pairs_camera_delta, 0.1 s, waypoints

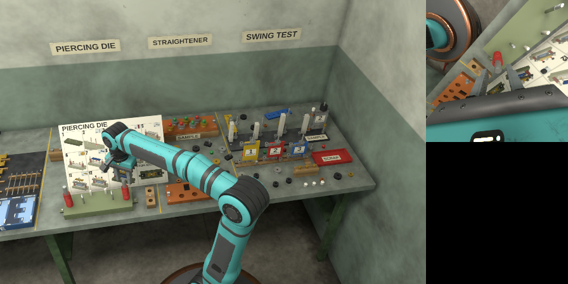R -353 145 1552, -3 75 66, -95 -23 21, 39. Base. Camera 1300, 3 -74 -67

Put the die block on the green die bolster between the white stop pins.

position x=+32 y=-50 z=-18 rotation rx=-0.2 ry=+0.0 rz=+0.3 | base forward=+0 left=-1 turn_left=+0.0
